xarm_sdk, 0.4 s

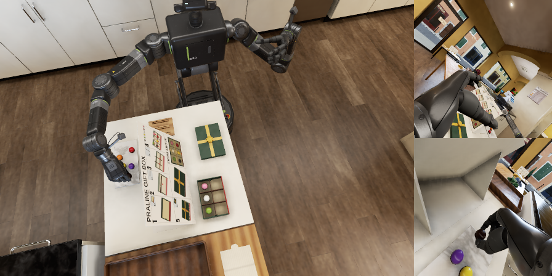R 643 -476 912, 4 9 -100, 95 29 7, 11, tips 15 29 125, 15 66 126, 7 44 69, -9 40 61, -21 40 55. L 358 225 1232, 9 -99 5, -96 -10 -25, 96, tips 15 12 123, 21 -106 124, 4 -106 125, -13 -107 122, -28 -104 102. Base. Camera 1036 -151 1940, -43 7 -90, 23 97 -4
right.set_servo_cartesian([642.9, -476.1, 912.2, 176.2, -4.0, 107.2])
right.set_gripper_position(99)
right.move_thumb(15.1, 28.8, 124.9)
right.move_index(15.1, 66.4, 125.6)
right.move_middle(6.7, 43.6, 68.5)
right.move_ring(-9.5, 40.4, 61.2)
right.move_little(-20.9, 40.0, 55.3)
left.set_servo_cartesian([358.3, 225.0, 1231.7, -77.6, -75.3, 172.9])
left.set_gripper_position(850)
left.move_thumb(15.0, 12.0, 123.1)
left.move_index(21.1, -105.7, 124.2)
left.move_middle(4.0, -106.2, 125.3)
left.move_ring(-12.6, -106.9, 121.5)
left.move_little(-28.1, -104.4, 102.2)
base.move(0.0, 0.0, 0.0)

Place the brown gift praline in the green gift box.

right.set_servo_cartesian([632.9, -494.2, 1006.7, 168.0, 3.4, 94.8])
right.set_gripper_position(0)
right.move_thumb(15.3, 37.6, 123.0)
right.move_index(16.1, 57.6, 123.7)
right.move_middle(6.7, 43.6, 64.7)
right.move_ring(-10.4, 41.3, 58.6)
right.move_little(-21.1, 40.7, 52.7)
left.set_servo_cartesian([358.0, 224.8, 1231.9, -77.8, -75.2, 173.1])
base.move(0.0, 0.1, 0.0)
